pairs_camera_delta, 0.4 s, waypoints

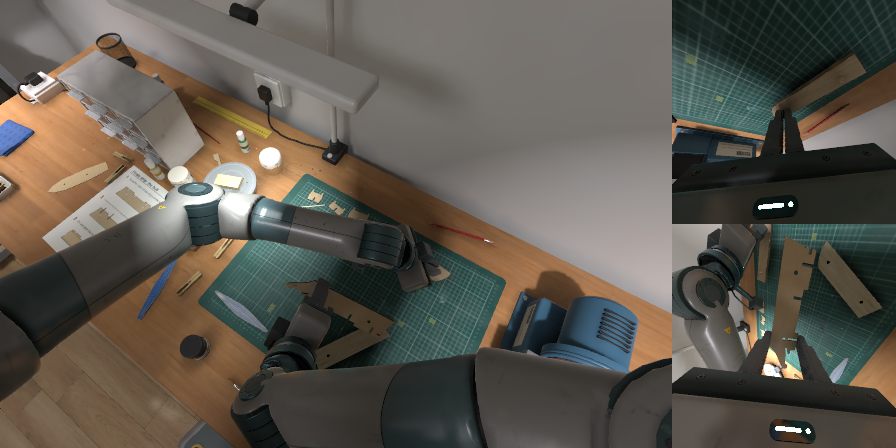R -36 136 597, 13 -26 96, -44 85 29, 47. L 229 106 755, 59 27 76, -20 -87 46, 4. Base. Camera 763, -2 -46 -89

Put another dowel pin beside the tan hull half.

R: position x=+0 y=+0 z=+0 grip=-10 | L: position x=+0 y=+0 z=+0 rotation rx=+0.1 ry=-0.2 rz=+0.1 grip=+16 | base forward=+0 left=+0 turn_left=+0.0
